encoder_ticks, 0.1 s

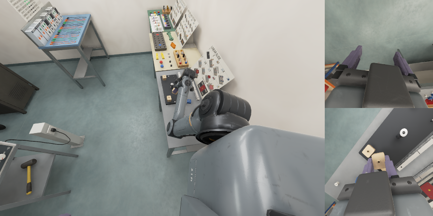R joints 17 1 87 109 5 -105 -77, 193 -648 974, 32 -8 -94, -27 -96 -1, 35. L joints 29 -2 14 75 -32 -106 20, 579 275 968, 0 0 -100, 0 -100 0, 94. Torso joints 558. Base. Head -77 60. Camera 175 -65 1674, 11 -49 -87, -98 -22 0
2246,2055,3037,3292,2107,851,1177,35,2381,2025,2202,2906,1689,843,2272,94,558,0,0,2048,1168,2733

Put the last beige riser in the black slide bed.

2230,2127,2994,3206,2152,913,1299,26,2381,2025,2201,2905,1689,843,2272,94,558,0,0,2048,1169,2733
